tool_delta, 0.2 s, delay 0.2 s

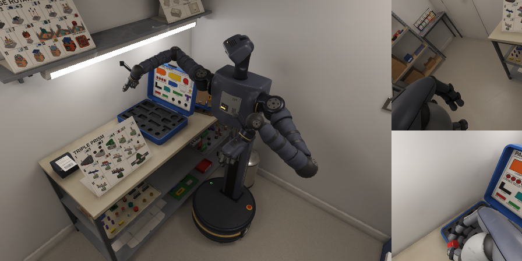R -449 839 1426, -57 80 -16, 2 21 98, 6, tips 15 35 124, 23 55 125, 6 57 125, -10 43 56, -22 42 51. L 160 806 758, 0 100 0, 86 0 51, 21, tips 15 -29 125, 24 -65 125, 7 -65 125, -10 -41 66, -21 -39 60. Base. Camera 1192, 1 64 77, 100 -2 0

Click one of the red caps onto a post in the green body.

R466493552498489551494t502521492i498490496m500491496r500499500l501499501 L500500500500500500501t500500500i500500500m500500500l499500499 B500500500
